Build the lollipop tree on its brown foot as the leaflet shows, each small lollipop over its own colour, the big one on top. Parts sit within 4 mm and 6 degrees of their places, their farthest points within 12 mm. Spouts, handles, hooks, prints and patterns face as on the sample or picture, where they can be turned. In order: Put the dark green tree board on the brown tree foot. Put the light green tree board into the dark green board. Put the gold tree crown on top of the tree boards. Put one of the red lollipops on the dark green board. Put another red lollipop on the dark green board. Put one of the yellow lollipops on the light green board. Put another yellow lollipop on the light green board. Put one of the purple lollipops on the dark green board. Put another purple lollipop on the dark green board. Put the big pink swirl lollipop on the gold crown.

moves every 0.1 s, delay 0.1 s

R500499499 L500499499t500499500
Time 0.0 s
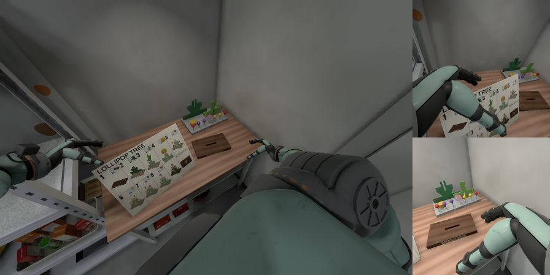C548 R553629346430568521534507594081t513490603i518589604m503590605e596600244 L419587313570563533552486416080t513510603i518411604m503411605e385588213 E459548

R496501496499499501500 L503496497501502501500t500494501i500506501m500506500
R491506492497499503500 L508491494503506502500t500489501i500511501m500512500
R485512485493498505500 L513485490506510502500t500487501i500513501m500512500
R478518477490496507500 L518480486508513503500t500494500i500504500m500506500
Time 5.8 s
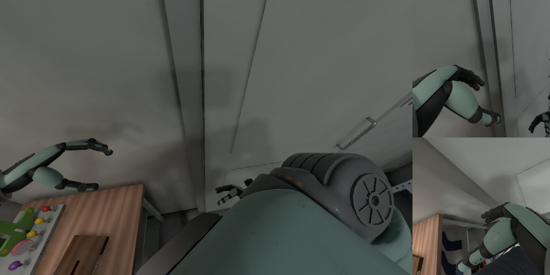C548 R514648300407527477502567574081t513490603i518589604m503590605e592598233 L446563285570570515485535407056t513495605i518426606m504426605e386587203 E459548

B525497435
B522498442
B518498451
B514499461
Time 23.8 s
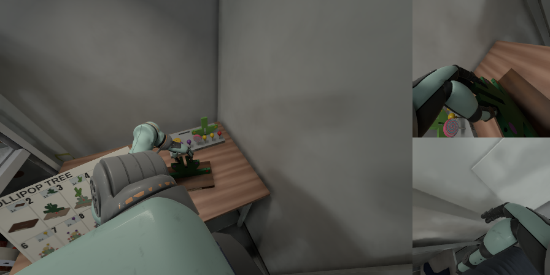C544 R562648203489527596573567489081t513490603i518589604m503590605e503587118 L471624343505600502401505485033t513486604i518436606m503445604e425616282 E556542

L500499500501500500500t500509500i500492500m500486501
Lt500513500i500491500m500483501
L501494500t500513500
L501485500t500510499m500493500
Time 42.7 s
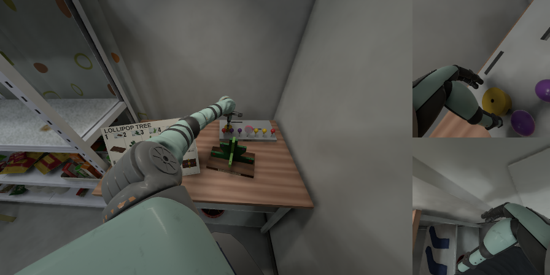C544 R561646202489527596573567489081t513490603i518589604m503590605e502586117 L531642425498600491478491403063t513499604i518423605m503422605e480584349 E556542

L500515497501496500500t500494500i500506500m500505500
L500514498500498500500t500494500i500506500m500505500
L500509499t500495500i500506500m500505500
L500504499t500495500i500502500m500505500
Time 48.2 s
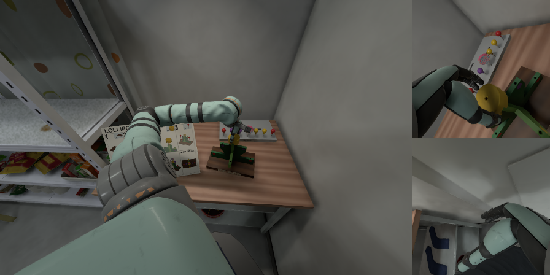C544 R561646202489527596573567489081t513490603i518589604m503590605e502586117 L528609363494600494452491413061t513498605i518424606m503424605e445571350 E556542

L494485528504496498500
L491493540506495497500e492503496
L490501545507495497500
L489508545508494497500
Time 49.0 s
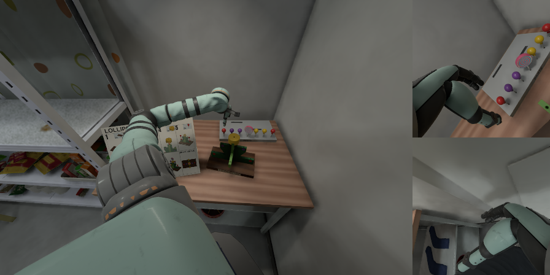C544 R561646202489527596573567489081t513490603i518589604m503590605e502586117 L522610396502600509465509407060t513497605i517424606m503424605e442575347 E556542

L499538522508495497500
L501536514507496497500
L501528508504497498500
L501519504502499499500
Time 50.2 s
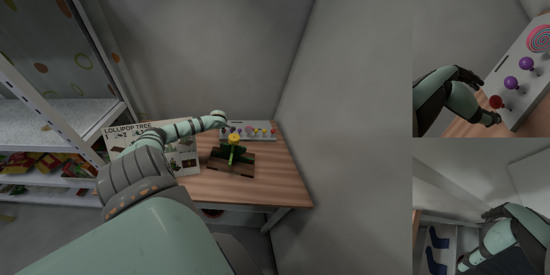C544 R561646202489527596573567489081t513490603i518589604m503590605e502586117 L521635408506597522474522406056t513495605i517426606m503427605e447591342 E556542

L501513503t500496500i500504500m500505500
L502510502t500496500m500505500
Lt500496500i500504500m500505500
L500500499t500496500i500504500m500505500
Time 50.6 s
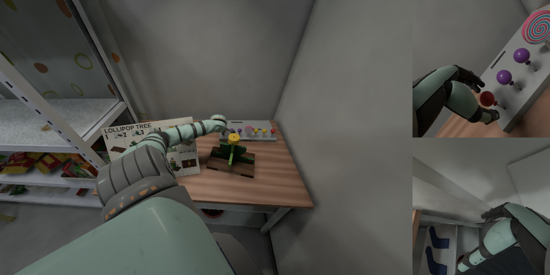C544 R561646202489527596573567489081t513490603i518589604m503590605e502586117 L522641410506597522474523406046t513490605i517430606m503433605e449593341 E556542

Lt500496500i500504500m500505500
Lt500496500i500505500m500505500
Lt500496500i500505500m500505500
Lt500496500i500506500m500505500
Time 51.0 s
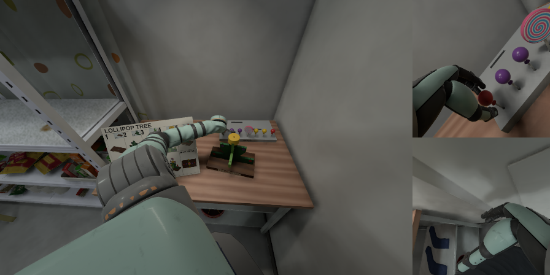C544 R561646202489527596573567489081t513490603i518589604m503590605e502586117 L522642410506597522474523406035t513485605i517436606m503440605e449594341 E556542

Lt500496500i500506500m500505500
Lt500496500i500506500m500505500
Lt500495500i500506500m500505500
Lt500495500i500506500m500505500
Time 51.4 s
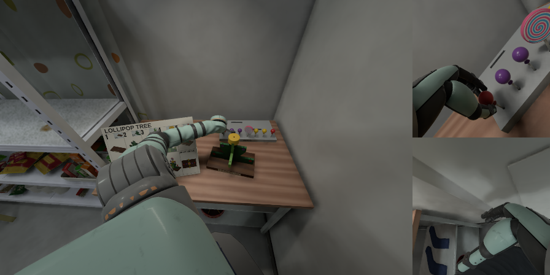C544 R561646202489527596573567489081t513490603i518589604m503590605e502586117 L522642410506597522474523406025t513481605i517442606m503445605e449594341 E556542

Lt499500500i501507500m501500500
Lt500496499i500503499m500501499
Lt500490498i500505498m500503499
Lt501488497i499505498m500503499
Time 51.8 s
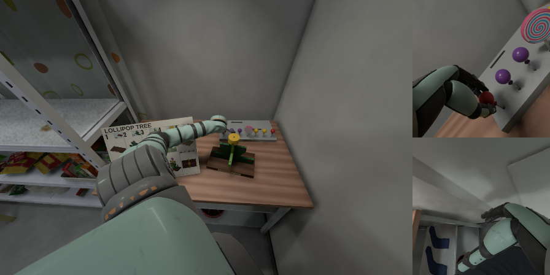C544 R561646202489527596573567489081t513490603i518589604m503590605e502586117 L522642410506597522474523406021t513480605i518446606m503447605e449594341 E556542

L500496500m500503499
L500489500t501489498i500507498m500505499
L500482499i500508498
L500475499
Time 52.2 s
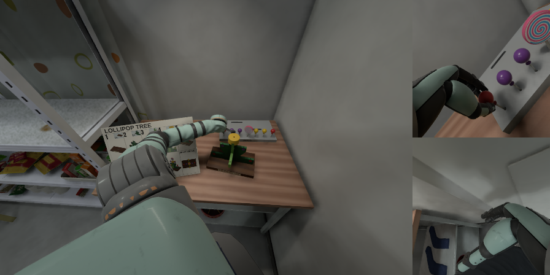C544 R561646202489527596573567489081t513490603i518589604m503590605e502586117 L522640410506597522474523406019t513478604i518446606m503447605e449593342 E556542

L500469497
L498461492500500501500e490482506
L495458485e485478505
L490463475501500501500t501487497m501504498
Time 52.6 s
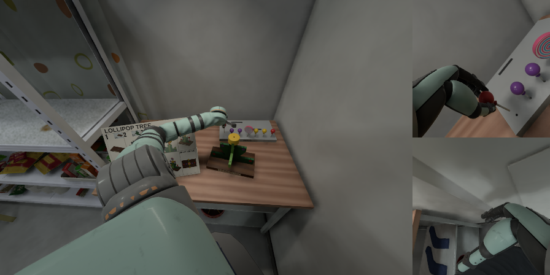C544 R561646202489527596573567489081t513490603i518589604m503590605e502586117 L521627408505597522474523406019t513479605i518446606m503448606e446587344 E556542

L486473464t501486496i499509497m501505497
L483485456500500501500t501485496i499510497
L482496453500500502500
L482505454
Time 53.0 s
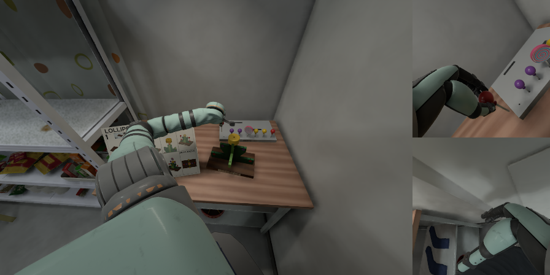C544 R562647202489527596573567489081t513490603i518589604m503590605e502586117 L515616394504597523474524406019t513478605i518446606m504448605e435581342 E556542

L483511455500500501500
L484516460500500501500e482507483
L487518467500500501500e486507485
L492517479
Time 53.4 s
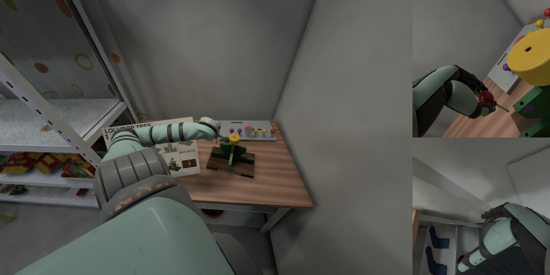C544 R562647202489527596573567489081t513490603i518589604m503590605e502586117 L508620375503597524474524407019t513478605i517446606m504448605e426583335 E556542

L497514491t501487496i500508497m500505498
L500508498t501489498i500507498m500504499
hold
hold
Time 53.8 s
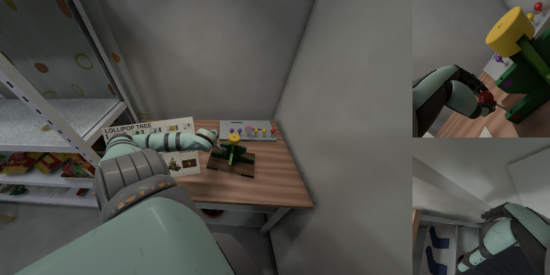C544 R562647202489527596573567489081t513490603i518589604m503590605e502586117 L505626370503597524473524407019t513479605i518446606m503448605e423586331 E556542

Lt501489497
hold
hold
L501499500
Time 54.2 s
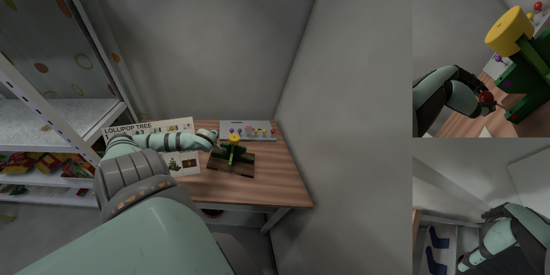C544 R562647202489527596573567489081t513490603i518589604m503590605e502586117 L505626370503597524473524407019t514478605i518446606m503447606e423586331 E556542

hold
hold
L501502500501500502500
L501505499502500503500
L500506499503500501500
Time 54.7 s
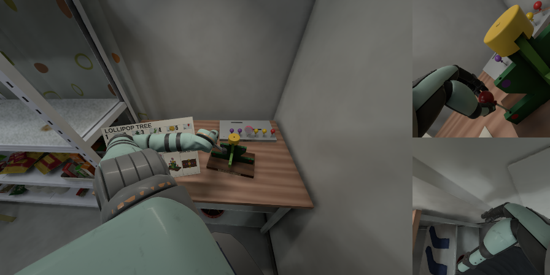C544 R562647202489527596573567489081t513490603i518589604m503590605e502586117 L505627370501597525473524407019t514478605i518446606m503447606e424587331 E556542

L500508499
L500509498502500500500
L500508497502500500500
L501504498502500499500
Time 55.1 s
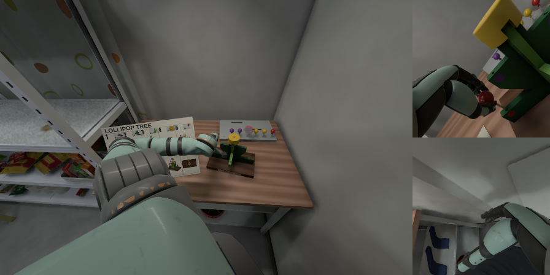C544 R562647202489527596573567489081t513490603i518589604m503590605e502586117 L505631369501596528473527408019t514478605i518446606m503447606e424589330 E556542

hold
L500499500
hold
Lt501492498i499506498m500504498
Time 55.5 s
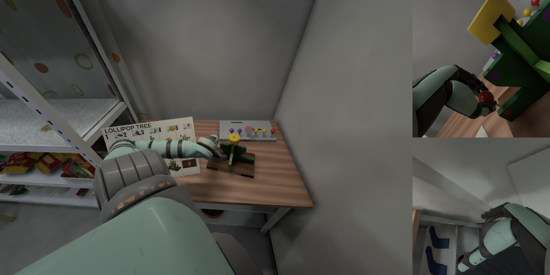C544 R562647202489527596573567489081t513490603i518589604m503590605e502586117 L505632369501595530473529408019t514478605i518446606m503447606e424590329 E556542

L501499500500499500500t500497500i500502500m500501500
Lt500501500i500499500m500499500
L501499500500499500500t500501500i500498500m500498500
Lt500502500i500498500m500498500
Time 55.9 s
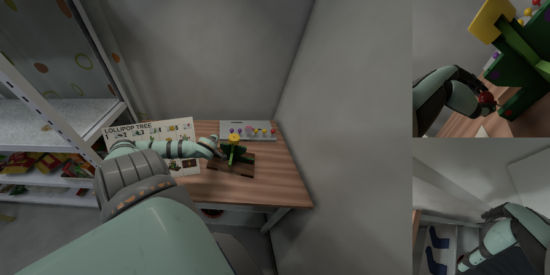C544 R562647202489527596573567489081t513490603i518589604m503590605e502586117 L505632369501595530474529408021t514480605i518445606m503447606e424591329 E556542

Lt500502500i500498500m500497500
Lt500505500i500494500m500493500
Lt500509500i500489500m500488500
L500497499t499510500i500489500m500488500
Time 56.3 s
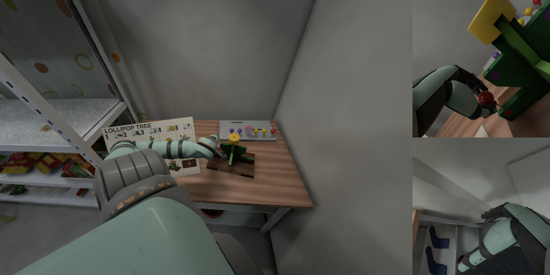C544 R562647202489527596573567489081t513490603i518589604m503590605e502586117 L505632369501595530474529408027t514482605i518442606m503443606e424591328 E556542

L500490497t499506500e499495503
L501481495i500497499
L502473493
L503465493500501500500
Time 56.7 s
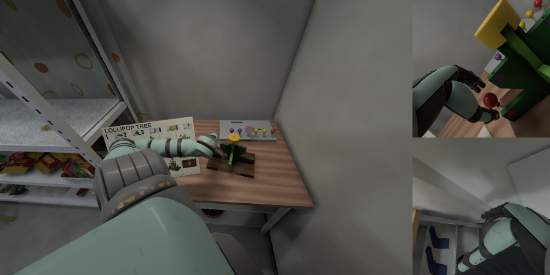C544 R561646202489527596573567489081t513490603i518589604m503590605e502586117 L505628368501595530474529408047t513491605i518431606m503431606e424590329 E556542

L510458499500503500500e506489513
L518455506501504499500e515486520
L528459514501505499500e524489524
L535466519501505499500e531492525
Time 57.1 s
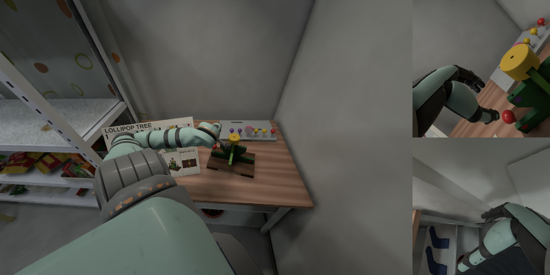C544 R562646202489527596573567489081t513490603i518589604m503590605e502586117 L509611368503595530471530409047t513491605i518431605m503431606e427586334 E556542

L540473522501505499500
L544479523501505498500
L546485522501505498500
L548491520501505498500
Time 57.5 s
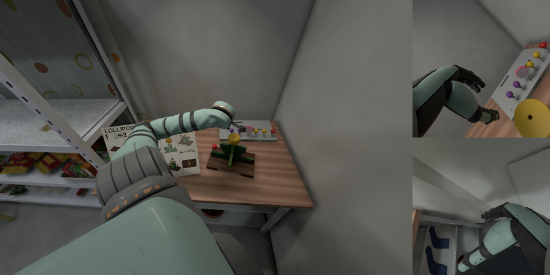C544 R561646202489527596573567489081t513490603i518589604m503590605e502586117 L526599377507595531465531412047t513491605i518431605m503431606e443583345 E556542

L550495518502505498500
L550500516502505498500
L550505515501505498500
L550509514501505498500
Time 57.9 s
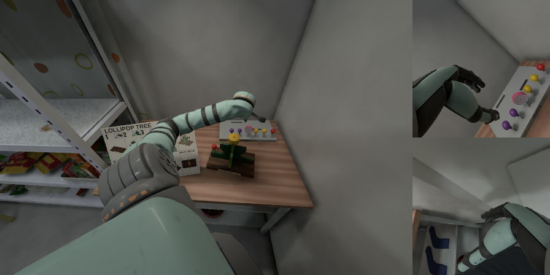C544 R561646202489527596573567489081t513490603i518589604m503590605e502586117 L548597385511594532459533415047t513491605i518431605m503431606e462585349 E556542

L550514512502505497500
L548519510502505497500e535502497
L545525510502506498500
L541531510502506498500
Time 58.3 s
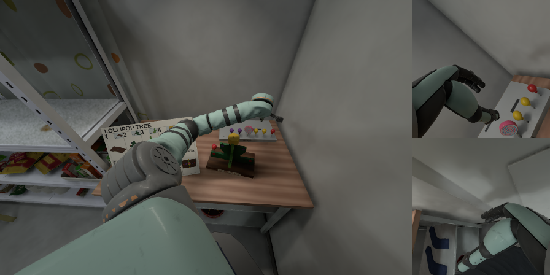C544 R561646202489527596573567489081t513490603i518589604m503590605e501586117 L570603391515594532455535418047t513491605i518431605m503431606e480586348 E556542

L536536510501505498500
L531540511501505498500
L524541512502505498500
L518540511
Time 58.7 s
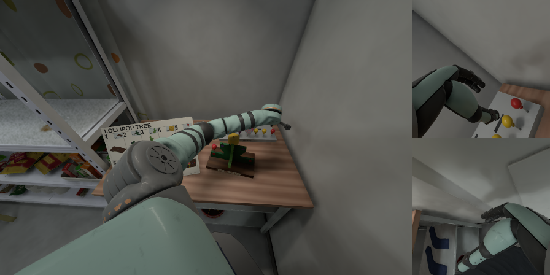C544 R561646202489527596573567489081t513490603i518589604m503590605e501586117 L586618396519593532449537422047t513491605i518431605m503431606e494588344 E556542

L511532508501502499500
L505521505
L501511502
hold
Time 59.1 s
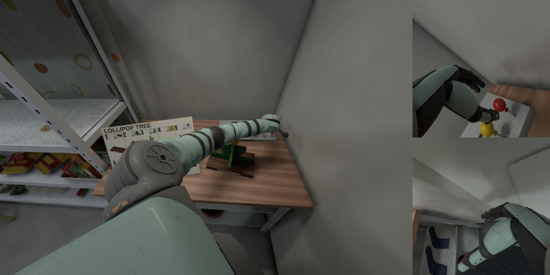C544 R561646202489527596573567489081t513490603i518589604m503590605e501586117 L592632400521592532447539425047t513491605i518431605m503431606e502589340 E556542

hold
hold
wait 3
L498498499
hold
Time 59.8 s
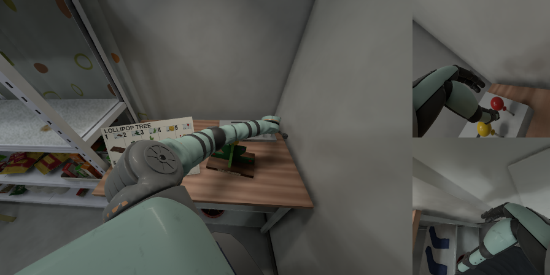C544 R561646202489527596573567489081t513490603i518589604m503590605e501586117 L592633400522592532447539425047t513491605i518431605m503431606e503589340 E556542

hold
hold
L501505502t500494499i500505500m500506499
L502511505500501499500
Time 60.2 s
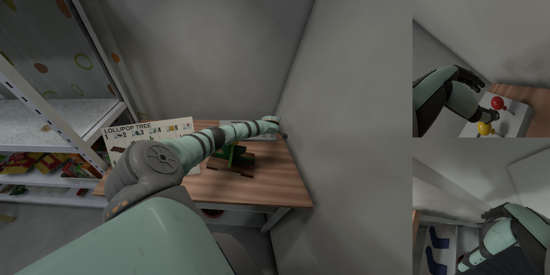C544 R561646202489527596573567489081t513490603i518589604m503590605e501586117 L592633400522592532447539425047t513491605i518431605m503431606e503589340 E556542

L503513506t500495500i500505500m500505500
L503514505t500496500i500505500m500505500
L503512504t500496500i500504500m500505500
L502509503t500496500i500504500m500505500
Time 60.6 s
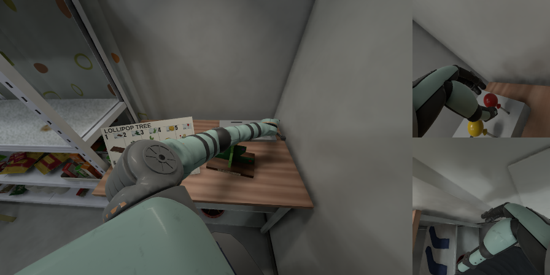C544 R561646202489527596573567489081t513490603i518589604m503590605e501586117 L594639403523592532447539425035t513485604i518437605m503438605e508589337 E556542

Lt500496500i500504500m500505500
L499500500t500496500i500504500m500505500
Lt500496500i500504500m500505500
Lt500496500i500504500m500505500
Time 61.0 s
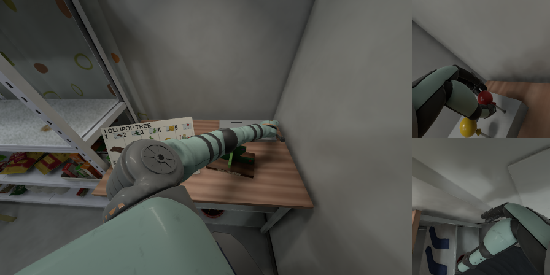C544 R561646202489527596573567489081t513490603i518589604m503590605e501586117 L594642404523592532447539425025t513480604i518442605m503444605e513588334 E556542

Lt500496500i500504500m500505500
Lt500501500i500504500m500499500
Lt500495499i500502499m500501499
Lt500489497i500504498m501503498
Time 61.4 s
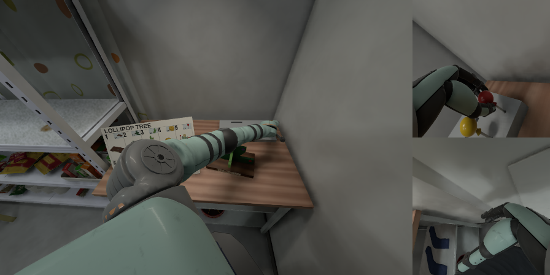C544 R561646202489527596573567489081t513490603i518589604m503590605e501586117 L594642404523592532447539425020t513479605i518445605m503447606e513587334 E556542

hold
L499497500
L499495499t501491498i499505499m500504499
L499489499
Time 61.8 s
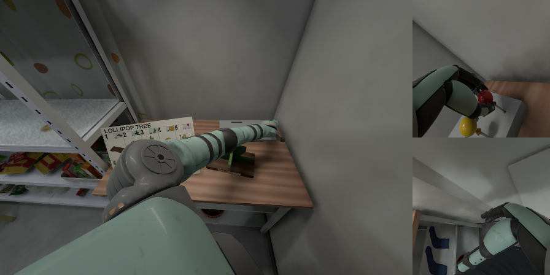C544 R561646202489527596573567489081t513490603i518589604m503590605e501586117 L594642404523592532447539425019t513477604i518445605m504446605e513587334 E556542

L499481499i499506499m500505499
L497473498
L494466495500501500500e475496517
L486464485500502500500e463499520
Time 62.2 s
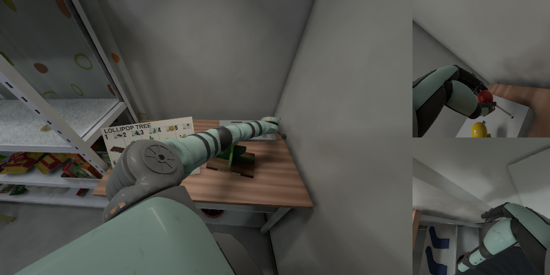C544 R561646202489527596573567489081t513490603i518589604m503590605e501586117 L594635403523592532447539425019t513478604i518445605m503447606e507588338 E556542

L476465474500504500500t501489497i500506498
L469470467500504500500t501487497i500507498m500505498
L466477463501504501500i500508498
L465483461501504501500
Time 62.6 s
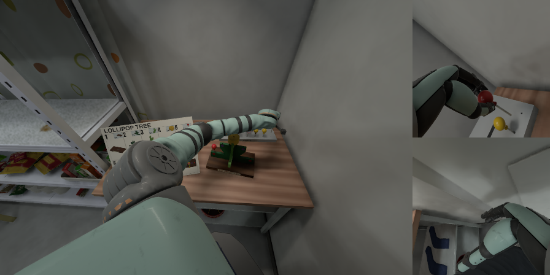C544 R561646202489527596573567489081t513490603i518589604m503590605e501585117 L585620393524592532443540428018t513478604i518446605m503447606e488589345 E556542

L464487460500504500500e457502502
L463491460500504500500e458501500
L463495460500504501500e461501498
L464500459500503501500e463502495
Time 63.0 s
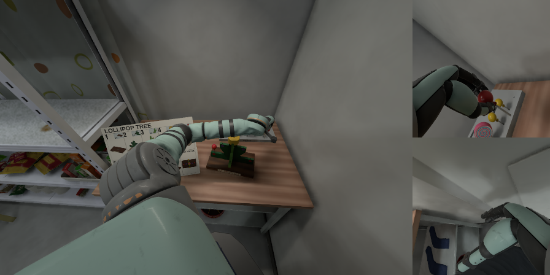C544 R561647202489527596573567489081t513490603i518589604m503590605e502586117 L569615376526591532439541432018t513477604i518446605m503447606e469591347 E556542

L465505461500503501500
L469515465500503501500
L475523472500503501500
L486524484
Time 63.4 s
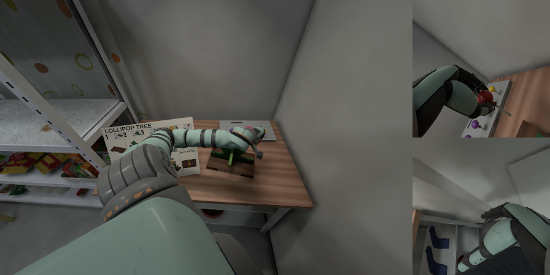C544 R562647202489527596573567489081t513490603i518589604m503590605e502586117 L554618360526591531435541436018t513477604i518446605m503447606e454593344 E556542

L495520494t501489497i499506498
L499511499t501491498i499505499m500504499
hold
Li500505498m501504498
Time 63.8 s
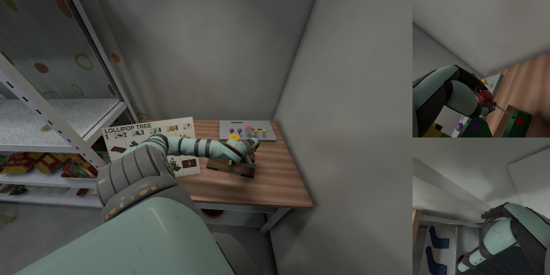C544 R561647202489527596573567489081t513490603i518589604m503590605e502586117 L550626356526591531434540437018t513477604i518445605m503447606e449596340 E556542

hold
hold
hold
L501499500
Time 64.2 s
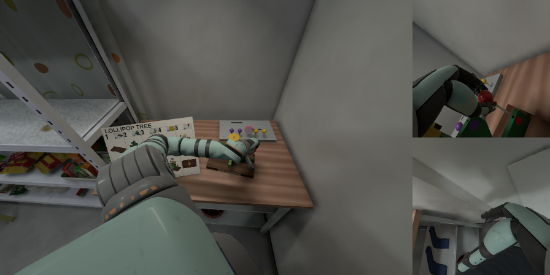C544 R561647202489527596573567489081t513490603i518589604m503590605e502586117 L550626356526592531434540436019t514478605i518446605m504447605e449596340 E556542

hold
L501499500
hold
hold
L500501501500500501500
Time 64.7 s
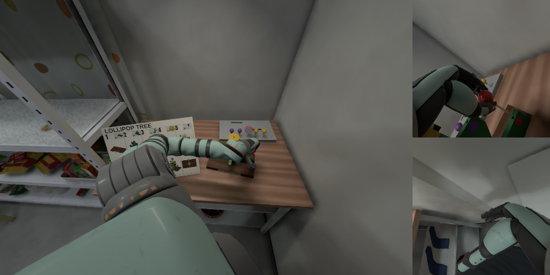C544 R561647202489527596573567489081t513490603i518589604m503590605e502586117 L550627356526592531434540436019t514478605i518446605m504447605e450596340 E556542

L501505501501500503500
L501507501500500502500e503499502
L501508501499500501500
L500508502498500501500
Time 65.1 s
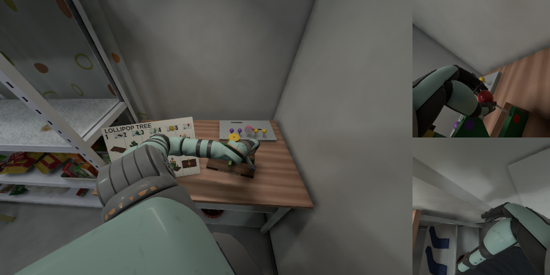C544 R561647202489527596573567489081t513490603i518589604m503590605e502586117 L551629356524592531433538436019t514478605i518446605m504447605e451596340 E556542

L500508502497500501500
hold
L501500500
hold
